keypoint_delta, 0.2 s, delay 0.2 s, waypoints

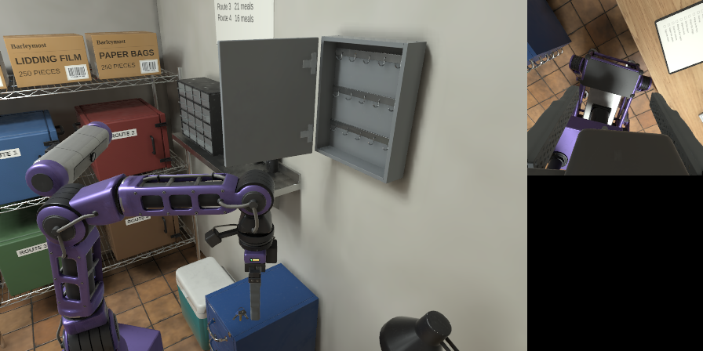R -19 537 559, -1 100 0, -1 0 -100, 80. Camera 1731, 0 42 91, 100 1 0

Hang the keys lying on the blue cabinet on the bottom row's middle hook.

R510563584491500498507500499
